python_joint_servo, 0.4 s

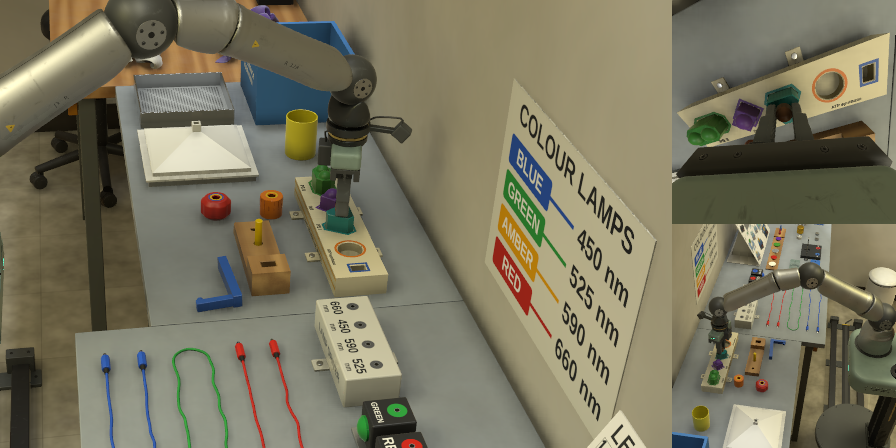R joints -12 53 2 65 -2 62 29, 684 150 78, 0 0 -100, -26 -97 0, 20. Torso joints 534. Base. Camera 257 -1393 1002, 22 83 -52, 97 -22 6
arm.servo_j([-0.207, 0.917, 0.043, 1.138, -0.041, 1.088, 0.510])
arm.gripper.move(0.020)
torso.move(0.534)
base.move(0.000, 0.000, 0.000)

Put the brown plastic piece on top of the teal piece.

arm.gripper.move(0.032)
